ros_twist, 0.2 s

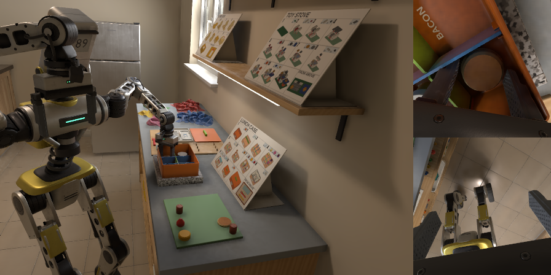R 422 -198 453, 0 0 -100, 0 -100 0, 110. L 150 450 48, 0 0 -100, -99 -11 0, 56. Base. Camera 1041 -544 697, -51 78 -37, 82 57 7

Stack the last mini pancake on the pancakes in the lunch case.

right_twist: {linear: {x: 0.000, y: 0.000, z: 0.000}, angular: {x: 0.00, y: 0.00, z: 0.00}}
right_gripper: {position: 0.110}
left_twist: {linear: {x: 0.001, y: 0.000, z: 0.105}, angular: {x: 0.00, y: 0.00, z: 0.00}}
left_gripper: {position: 0.056}
cmd_vel: {linear: {x: 0.000, y: 0.000}, angular: {z: 0.00}}
